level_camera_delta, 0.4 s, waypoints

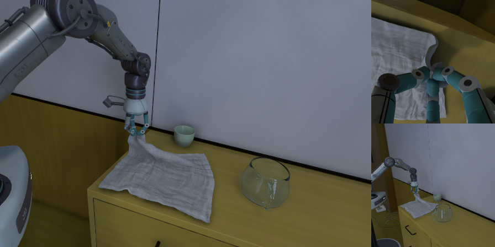R -127 340 634, 1 100 2, 46 -2 89, 3, tips 0 -9 120, 5 3 122, -8 5 120. Camera 1180, 5 41 91, 99 -13 0

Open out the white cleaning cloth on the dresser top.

R481526436499499500535t500527478i467480459m532482466
